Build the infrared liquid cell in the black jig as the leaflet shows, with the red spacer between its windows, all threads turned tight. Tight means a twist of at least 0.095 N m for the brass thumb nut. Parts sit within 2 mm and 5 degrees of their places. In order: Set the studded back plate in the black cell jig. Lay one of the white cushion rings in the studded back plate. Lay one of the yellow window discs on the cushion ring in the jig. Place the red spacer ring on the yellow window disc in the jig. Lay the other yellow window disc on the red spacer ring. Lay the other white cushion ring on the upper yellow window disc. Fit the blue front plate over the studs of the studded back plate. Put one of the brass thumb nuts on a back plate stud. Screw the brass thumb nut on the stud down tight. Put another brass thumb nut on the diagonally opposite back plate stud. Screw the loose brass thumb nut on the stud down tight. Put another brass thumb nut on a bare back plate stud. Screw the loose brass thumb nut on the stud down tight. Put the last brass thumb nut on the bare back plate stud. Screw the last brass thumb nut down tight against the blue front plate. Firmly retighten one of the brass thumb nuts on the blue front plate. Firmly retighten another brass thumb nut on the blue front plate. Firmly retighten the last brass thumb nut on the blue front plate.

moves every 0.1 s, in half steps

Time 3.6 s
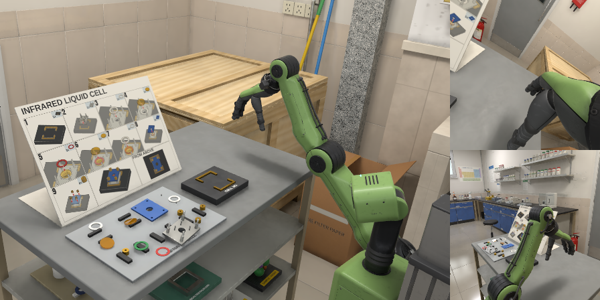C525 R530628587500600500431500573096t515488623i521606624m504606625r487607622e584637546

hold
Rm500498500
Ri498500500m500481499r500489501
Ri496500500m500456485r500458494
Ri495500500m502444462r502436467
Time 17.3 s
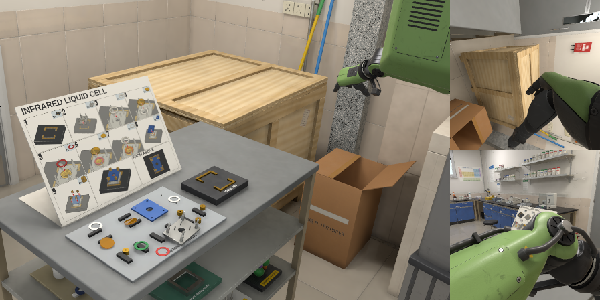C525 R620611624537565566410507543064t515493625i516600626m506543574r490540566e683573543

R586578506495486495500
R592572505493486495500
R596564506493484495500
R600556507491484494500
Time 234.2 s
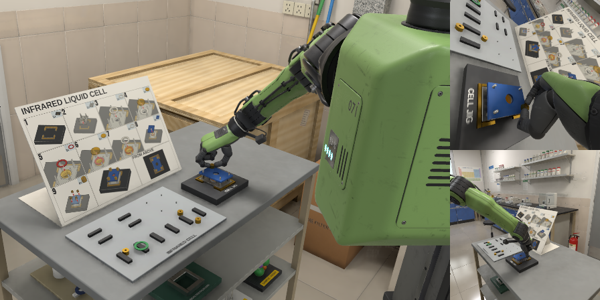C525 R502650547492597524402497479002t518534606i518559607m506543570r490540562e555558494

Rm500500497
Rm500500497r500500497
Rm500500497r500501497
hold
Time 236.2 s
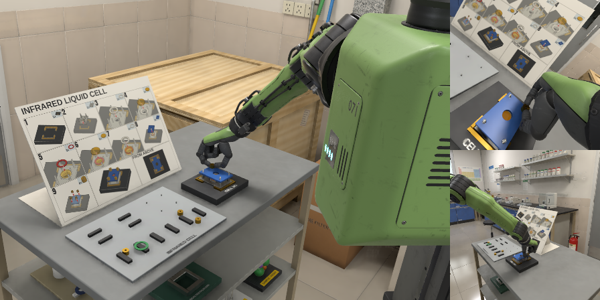C525 R503650546494599490409498542003t514534606i518558608m506545563r490543556e555556494

Rt507516492i503485491
Rt503508496i501493496
Rt500499500i500499500
Rt500498500i500501500
Rt500496501i500503500
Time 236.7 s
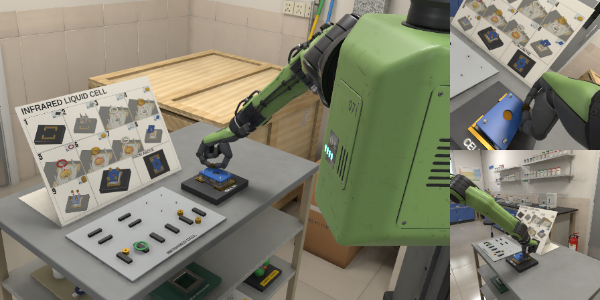C525 R503650546494599490409498542005t514533606i518559608m506545563r490543556e555556494

Rt500496500i499504500
Rt500498500i499503500
Rt500499500
R500498500
hold
Ri500501500m500500501r500499501
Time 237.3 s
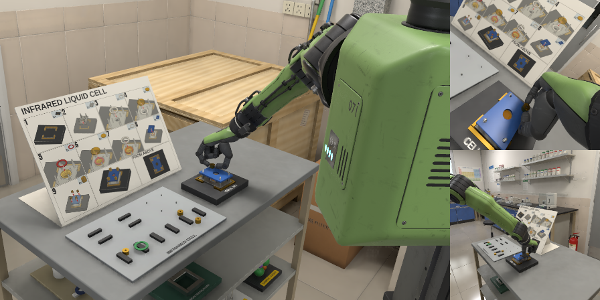C525 R503650546494599490409498542009t514530606i518563608m506545563r490543556e555556494

Rt502500500m500499505r500498505
Rt503500500m500498507r500499505
Rm500498508r500499505
Rm500500506r500499505
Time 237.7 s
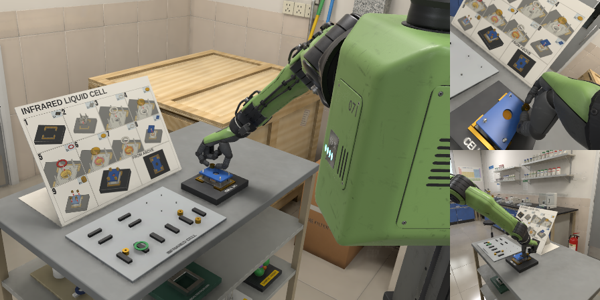C525 R503650546494599490409498542008t517530606i518564608m506543571r490541562e555556494

Rm500500504r500499505
R500498500504494499500
R498498498511482496500t501500500m500500502
R498498498515474494500
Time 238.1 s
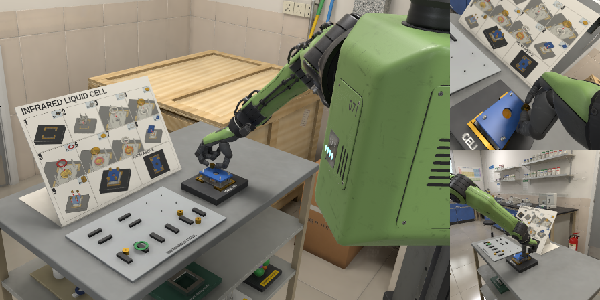C525 R503650546496600495406498534009t517530606i518564608m506543574r490541566e555556494

R498498498517472495500
R498498498517472497500
R498498498517470497500
R500500498516470499500
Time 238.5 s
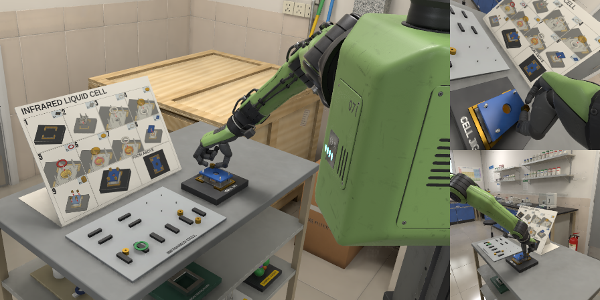C525 R503650546499600507401498513009t518530606i518564608m506544574r490541566e554555495

R500500498516472499500
R500500498516472501500
R498498500516470501500
R500500498516470501500
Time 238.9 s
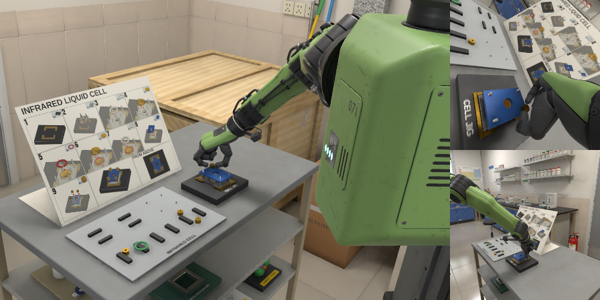C525 R502650546496598518400497491009t518530606i518564608m506544574r490541566e554556494

R500500498516472503500
R500500498512480502500
R500500500506490501500
hold
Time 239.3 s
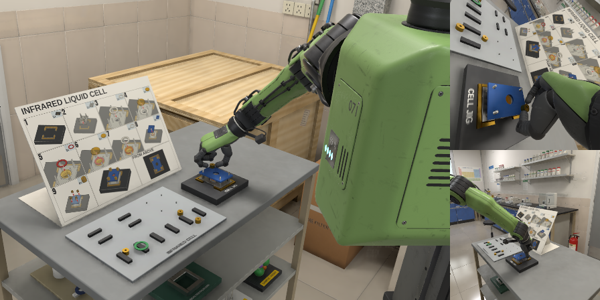C525 R502650546492597525402497479009t518530606i518564608m506544574r490541566e555557494

hold
Rt500505500i501495500
hold
Ri501495500
Rt500498500i500499500
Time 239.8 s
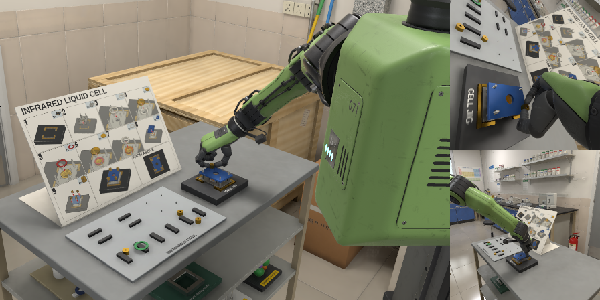C525 R502650546492597524402497479004t518533607i519560608m506544574r490541566e555557494

Rt501504497i501494497m500500498r500500499
Rt501511494i502488493m500500497r500500497
Rt502516491i503485490m500500497
Rt501511495i502490494m500500497r500500497
Rt500505497i501494497m500500497r500500497
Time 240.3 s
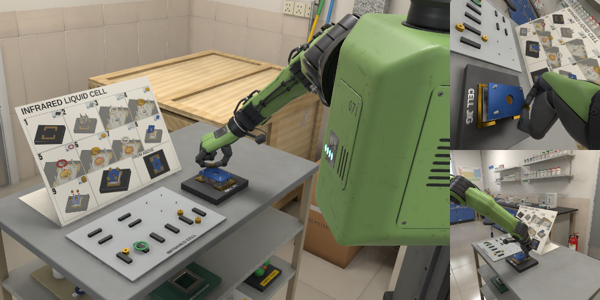C525 R502650546492597524402497479002t518534606i518559608m506544571r490541563e555557494

Rm500500497
Rt500506497m500500497r500500497
Rt500505497m500500497r500501497
R500500500498502500500
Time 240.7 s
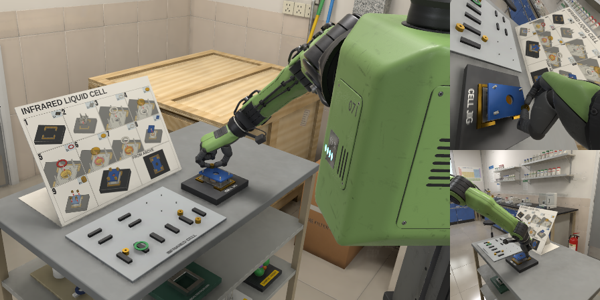C525 R502650546492597524402497479003t518534606i519559608m506544567r490541559e555557494

R500500500494512499500m500500497r500501497
R500500500488520498500
R500500500486526498500
R500500500486526498500m500501498r500501499
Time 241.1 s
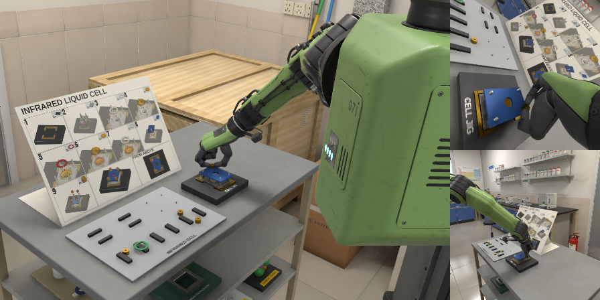C525 R503650546496598517400497494002t517534606i519559607m506544564r490542556e554557494

R500498500486526500500
R500498500486526500500
R500498500486526500500t501508497i501492496
R500500500486526502500t502508497i501491496
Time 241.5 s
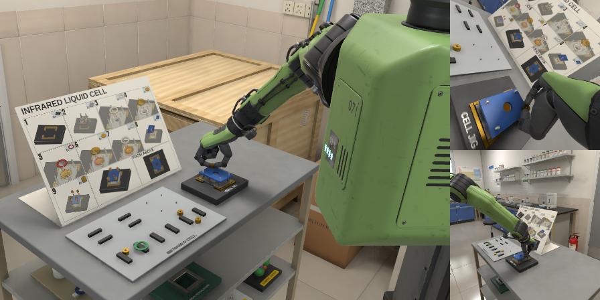C525 R503650546499600507401498513003t516534606i518558608m506545563r490543556e554555495

R500500500486526502500
R502500500485526504500t503509496
R502500500485524504500t503511494i502489494
R502500500485524504500t504513493i503488493
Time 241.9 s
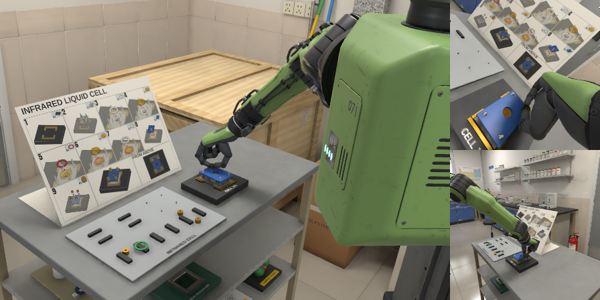C525 R503650546497600496405498531003t516534606i518558608m506545563r490543556e554556495

R502500500485526506500t504514492i503486492
R502502500485522506500t504516491i502485491
R500500498491514503500t503517490i499484490
Rt506517491
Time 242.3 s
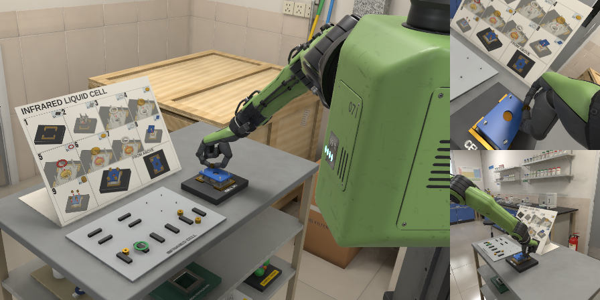C525 R503650545493599489410498543002t514534606i520558608m506545563r490543556e555557494

hold
hold
hold
R500502498500500500500
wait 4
Rt507517490
hold
Rt506512494i501488493
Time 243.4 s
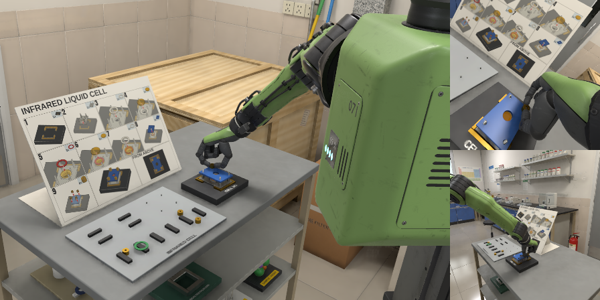C525 R503650546493599489410498543002t515534606i520558608m506545563r490543556e555556494

Rt502504498i500496498
Rt500499500i500501500
Rt499497500i499503500
R500500498t499496500i499504500
Rt500496501
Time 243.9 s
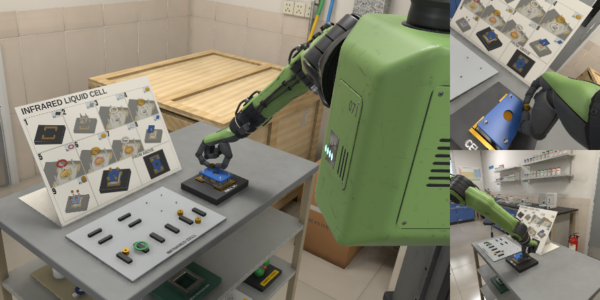C525 R503650545493599489410498544006t515531606i520561608m506545563r490543556e555557494

Rt500499500i499503500m500499502r500499502
Rt502500500i499502500m500499506r500499505
Rm500499507r500498506
Ri499500500m500500506r500499506
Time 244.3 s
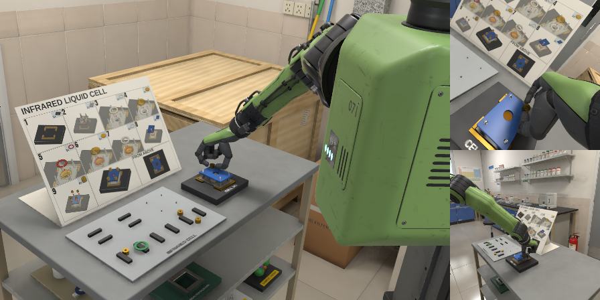C525 R503650545493599489410499543009t516530607i519564608m506543568r490541560e555556494

Rt501500500m500500505r500499505
Rm500500504
Rt501500500r500500502
Rr500500501
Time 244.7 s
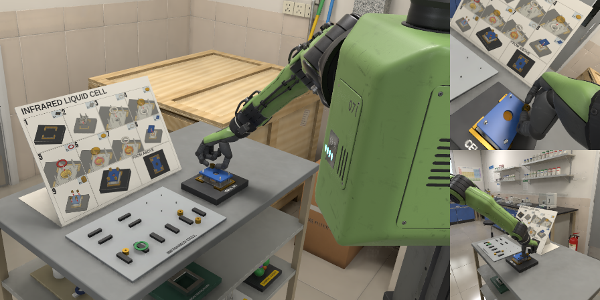C525 R503650545493599489410499543009t517530607i518563608m506543574r490540566e555556494

Rm500500501r500500501
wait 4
R500498500
R500488500e500490500
R500472500e500474500
R500462498e500464500
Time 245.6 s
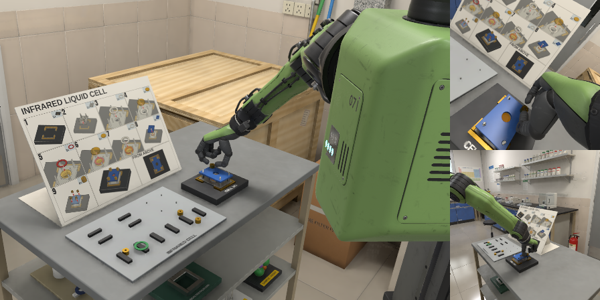C525 R503648546493599489410498544009t517530607i518563608m506543574r490540566e555554494

R501466496e502466500
R500480498
R500494500
hold
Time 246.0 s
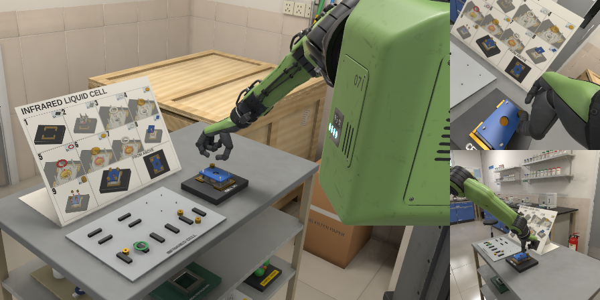C525 R503643545493599489410499543009t517530607i518563608m506543574r490540566e555549494

hold
hold
R482504487504500499500
R460510473509502495500
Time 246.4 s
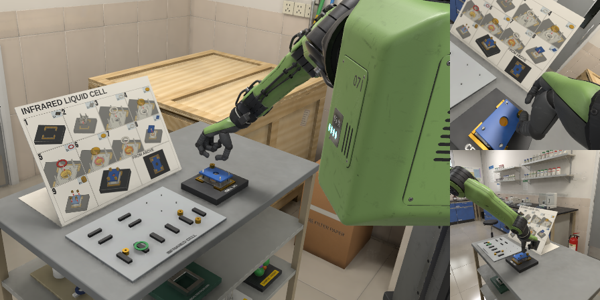C525 R502644545493599489410499543009t517530607i518563608m506543574r490540566e555549494

R443514456513504492500
R437514443516504490500
R437512427518504489500
R447508416520504491500
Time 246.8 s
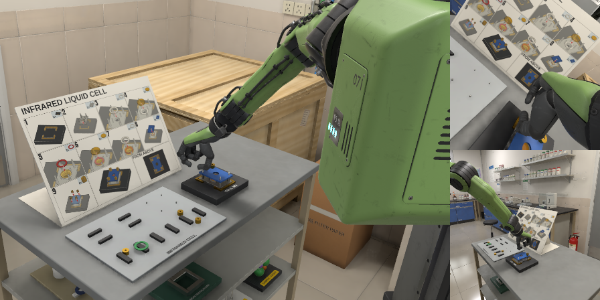C525 R489647534500600500411500546009t517530607i518563608m506543574r490540566e550543496

R459502408520504491500
R474494404519504493500
R484488404519502493500
R495482408517502495500
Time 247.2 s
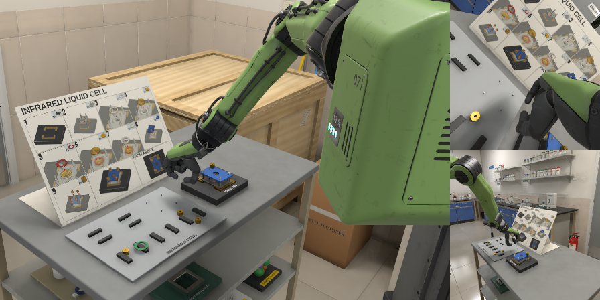C525 R483646514505599515412497548009t517530607i518563608m506543574r490540566e544538497

R503478419515502494500
R509478433513500496500
R508482451509500497500
R508486465506500499500
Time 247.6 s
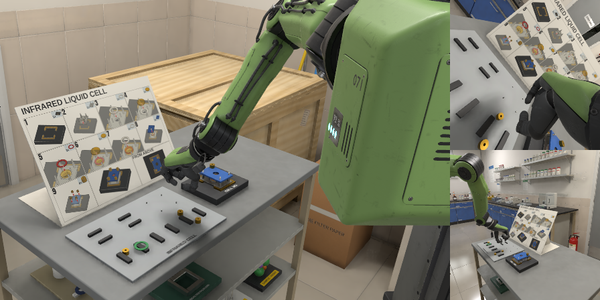C525 R484641500508597524413495548009t517530607i518563608m506543574r490540566e539535497

R505492483
R503498494
hold
hold
hold
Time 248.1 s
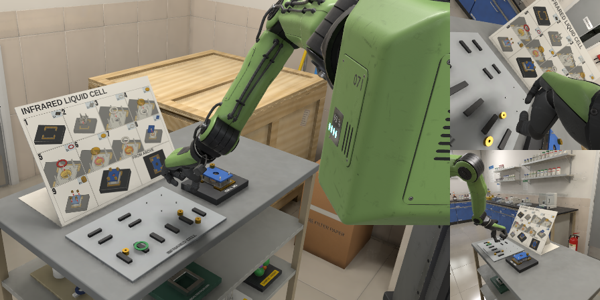C525 R485641498508596526413495548009t517530607i518563608m506543574r490540566e540535497

hold
R500504500e488496500
R500516500e488510500
R500532498e494528499
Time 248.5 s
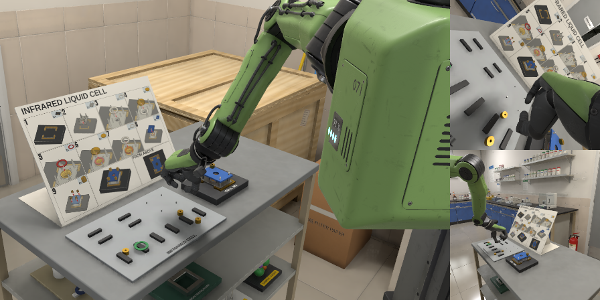C525 R485643498509596526413495548009t517530607i518563608m506543574r490540566e539536497

R500538498500500500500e498536500
R500530500e496528499
hold
hold
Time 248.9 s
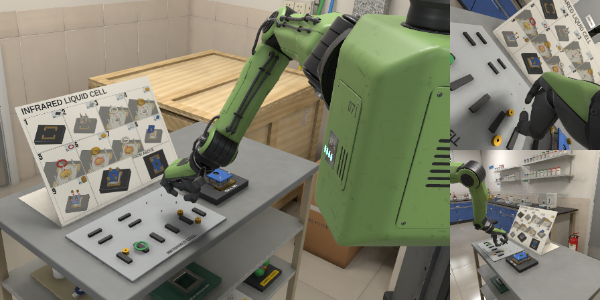C525 R485648498509596526412495548009t517530607i518563608m506543574r490540566e538542497

hold
hold
hold
R500518500488492498500t500497500i499503500
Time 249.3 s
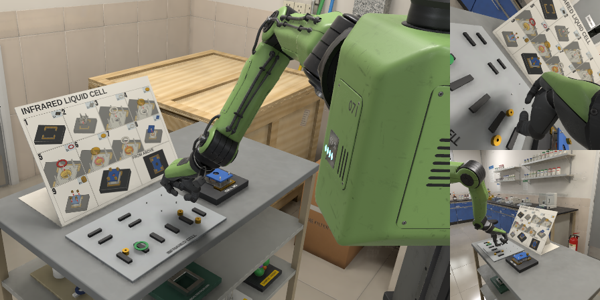C525 R485648498509596525412496548009t517530607i518564608m506543574r490540566e538541497

R498536502476484498500
R499540504471486503500
R501536504470492509500
R502532502471498513500
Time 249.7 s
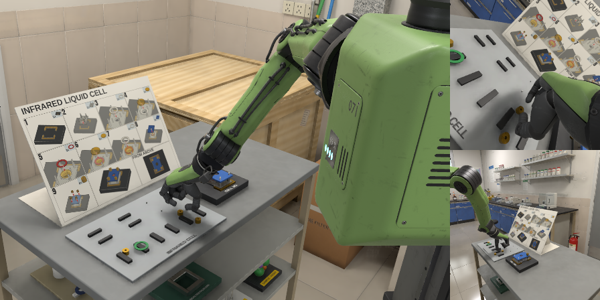C525 R485656498504600505408502540013t517527607i517566608m506543574r490540566e547548496

R500528500475500514500
R500522500482500511500
R500516502488500510500
R500510500
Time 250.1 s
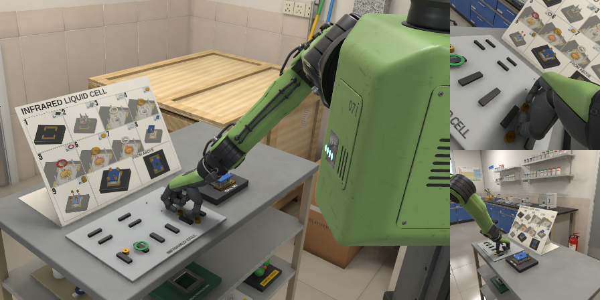C525 R484661498496600493408500540013t517527607i517566608m506543574r490540566e556556494

R500504500497500504500
hold
R500500500
Rt500504500i500496500
Rt500505500i501495500
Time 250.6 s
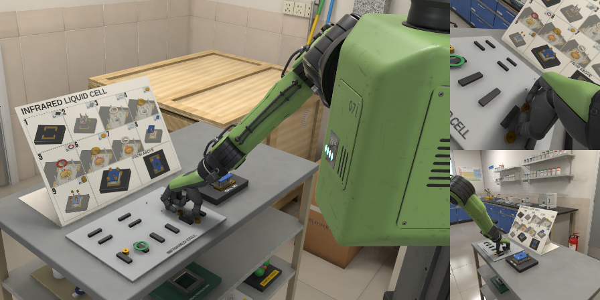C525 R484661498496600492408499540012t517527606i517566608m506543574r490540566e557557494

Ri501495500
Rt500503500i501495500
Ri500495500
Rt500502500i500495500
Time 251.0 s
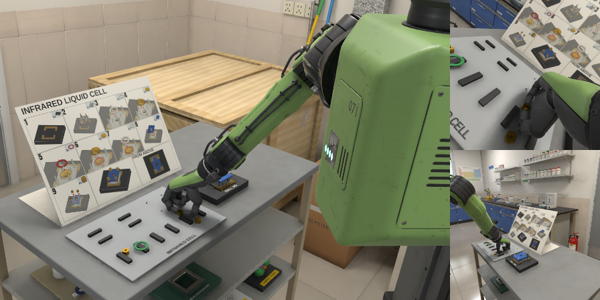C525 R484661498496600492408499540004t517532606i518559608m506543574r490540566e557557494

Rt500498500i500499500
Rt500501498i500498498m500500499r500500499
Rt501503498i501497498m500500497r500500497
hold
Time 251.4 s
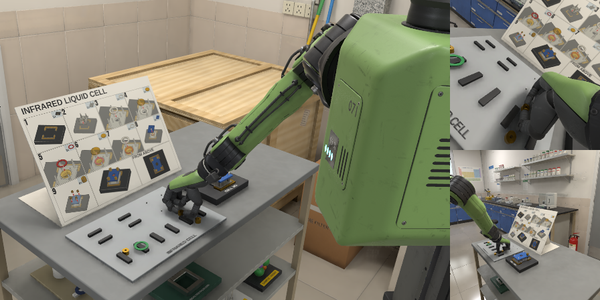C525 R484661498496600492408499540003t518532606i518558607m507543573r490540565e557557494

Rt501504499i501496499m500500497r500500497
Rt500504499i501495498m500500497r500500497
Rm500500497
Rm500500497r500500497
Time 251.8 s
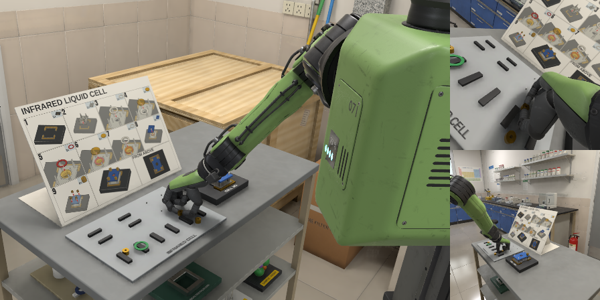C525 R484661498496600492408499540002t518533606i519558608m507543569r490541561e557557494

Rm500500497r500501497
hold
Rm500500497r500501497
hold
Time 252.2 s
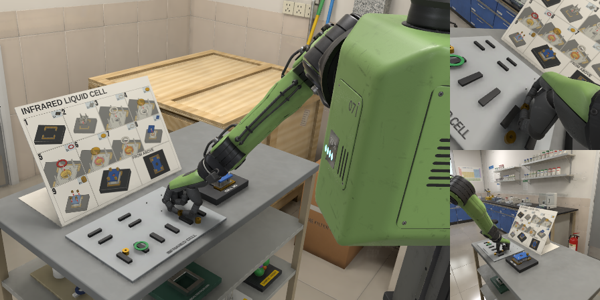C525 R484661498496600492408499540002t518533606i519558608m507544566r490542558e557557494

R500490498e500490500
R500476498m500501498r500501499e500474500
R500458500e496456501
R502446500e489442504
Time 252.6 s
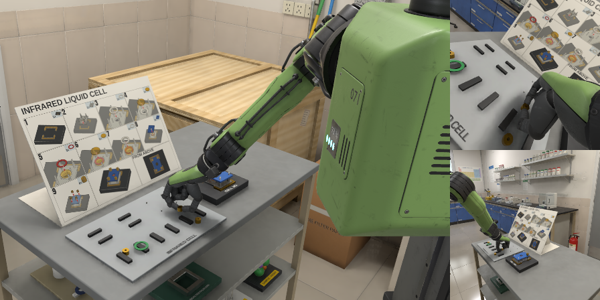C525 R484656498496600492408500540003t518534606i519558608m507544563r490543556e556553494

R502442498e487436506
R504446499e491442505
R502448500e493448503
R504452501e500454500
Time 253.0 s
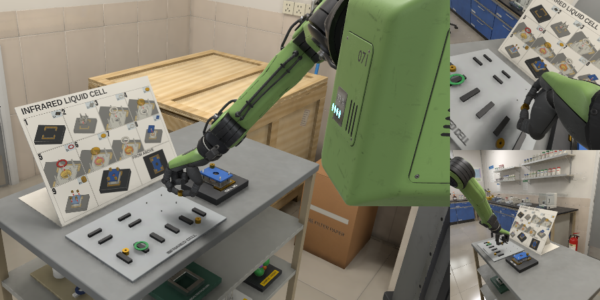C525 R484645498497600492408501540003t518534606i519558608m507545563r490543556e554540495

R504460499e511468496
R504476499e515486492
Re509498495
R500500500
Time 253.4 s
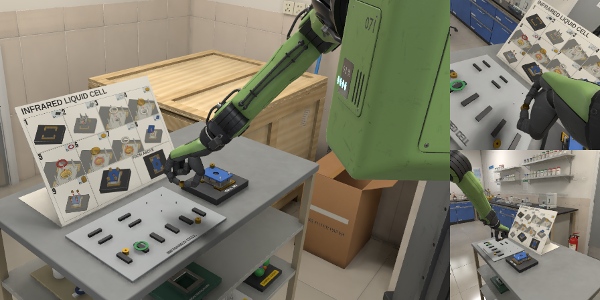C525 R485639497496600492408499540003t518534606i519558608m507545563r490543556e557536494

hold
hold
hold
R512500514503494494500
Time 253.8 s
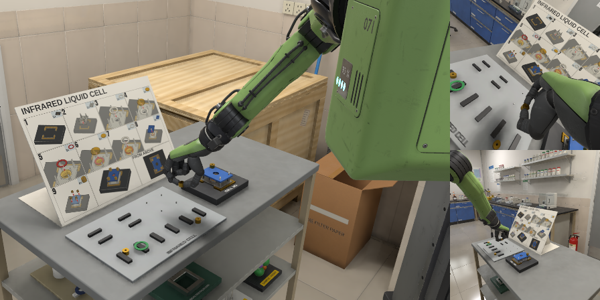C525 R484640498496600492408499540003t518534606i519558608m507545563r490543556e557536494

R525502533508488489500
R538504551511482484500
R547504561512480480500
R553504568510482479500
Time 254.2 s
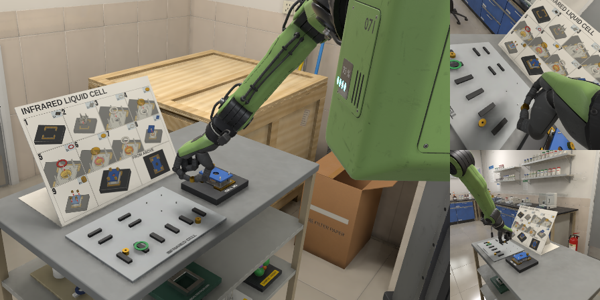C525 R492640507507600499405507529003t518534606i519558608m507545563r490543556e553530496

R555504570507486483500
R557506570501498492500
R553508568498510500500
R547512557497520508500
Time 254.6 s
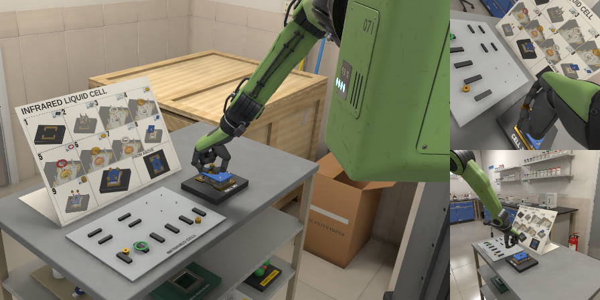C525 R504642522513599501405513527003t518534606i519558608m507545563r490543556e554530496

R536518541496524513500
R522524524498522514500
R512526512500516512500
R505516505
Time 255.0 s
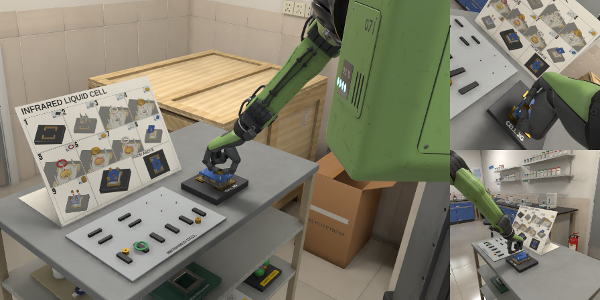C525 R509646528504600497409505541003t518534606i519558608m507545563r490543556e562539492

R500506500502502502500
R498502500
hold
hold
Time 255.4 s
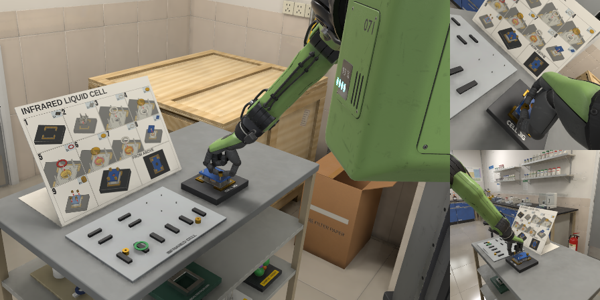C525 R509647529503600498409504542003t518534606i519558608m507545563r490543556e563540492

R500502500502500502500
R500508500
R500510498501500504500
R500510498502500502500
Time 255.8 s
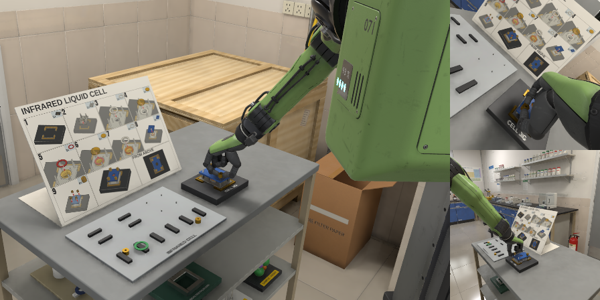C525 R509649529501600499409502542003t518534606i519558608m507545563r490543556e564543491

R500508500504500503500
R500508500
R502508498
R500502498
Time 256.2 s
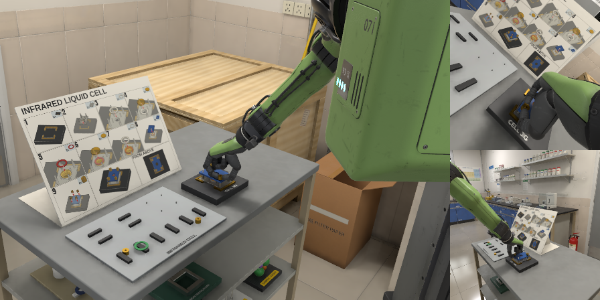C525 R509650529500600500409500542003t518534606i519558608m507545563r490543556e565545489

R500500498
hold
Rt501505498i501496498m500500501
Rt500500499i500502499m500500502r500500502
Rt500498500i500505500m500500503r500499502
Rt497498500i502504500r500499503
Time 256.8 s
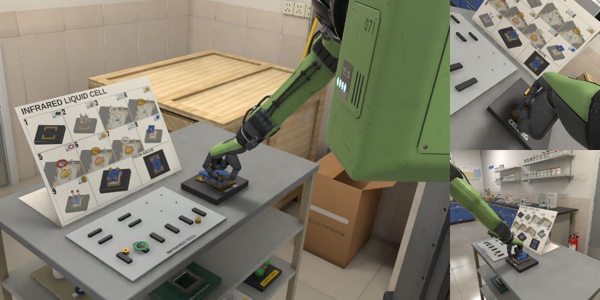C525 R509650529500600500409500542005t518533606i519562607m507544565r490542557e565545489

Rt494499500i506501500m500500502
Rt491501500i509498500m500500502r500500502
Rt491502500i508496500
Rt495503500i503496500m500500502r500500502
